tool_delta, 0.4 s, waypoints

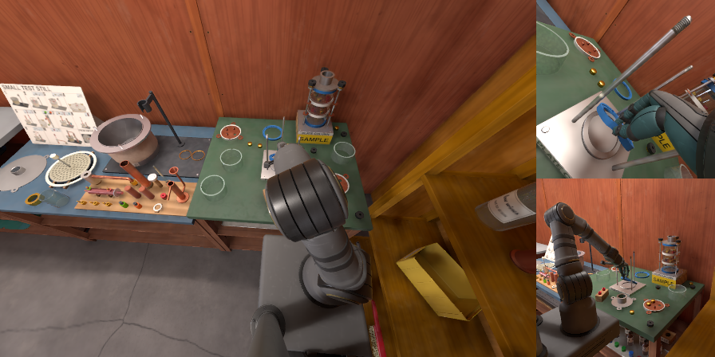R 52 578 475, -1 99 15, -7 -15 99, 0, tips 14 30 106, 18 43 106, 2 42 107. Base. Camera 667, 0 84 54, 100 0 0

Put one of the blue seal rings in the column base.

R503479529515500500500t500509497i499495499m501495498 B500500500
